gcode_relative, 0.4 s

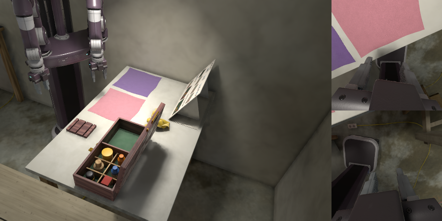R 246 -275 169, 0 -1 -100, 34 -94 1, 42. L 299 44 156, 1 0 -100, -17 -98 0, 62. Base. Camera 1464 -592 1060, -51 56 -66, 67 74 11

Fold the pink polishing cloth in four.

T1 G91 G1 X24.1 Y37.5 Z-12.4 A0.0 B0.1 C1.7 S31.9
T2 G91 G1 X47.2 Y2.0 Z-9.6 A0.1 B0.0 C9.2 S47.6
